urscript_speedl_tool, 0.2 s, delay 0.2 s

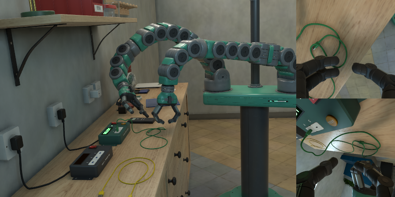R -90 382 1434, 34 60 -73, 65 41 64, 66, tips 0 -24 146, 12 96 134, -12 24 147. L 47 438 1397, -12 99 -6, 96 13 25, 21, tips 0 20 129, 12 -19 130, -12 -18 131. Camera 1279, -2 22 98, 100 8 0

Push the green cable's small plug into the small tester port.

speedl(in_tool([0.000, 0.000, 0.000, 0.00, 0.00, 0.00]), a=5) # right
rq_move(120) # right
set_thumb([0.000, 0.000, 0.000]) # right
set_index([0.000, 0.000, 0.000]) # right
set_middle([0.000, 0.000, 0.000]) # right
speedl(in_tool([0.002, -0.002, 0.029, -0.07, -0.01, 0.07]), a=5) # left
rq_move(215) # left
set_thumb([0.000, -0.005, -0.002]) # left
set_index([0.000, 0.005, -0.002]) # left
set_middle([0.000, 0.006, -0.001]) # left
